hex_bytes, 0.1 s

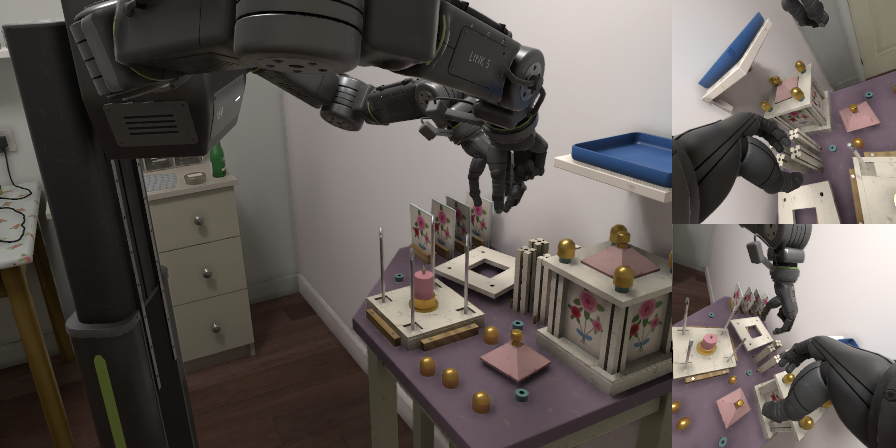R 210 275 744, 0 100 0, 48 0 88, 49, tips 12 8 104, 20 70 105, 5 70 105, -8 33 55, -18 32 50. L 242 351 924, 0 100 1, -85 -1 52, 36, tips 13 -15 105, 20 -64 106, 5 -63 105, -9 -34 56, -18 -33 50. Base. Camera 555, -2 37 93, 100 6 0

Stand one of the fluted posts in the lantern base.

80080080080080080064A8008008008008008008008008008008008008008008007C479F8388057F17148DD800800800800800800800800800800800800800800800800800800
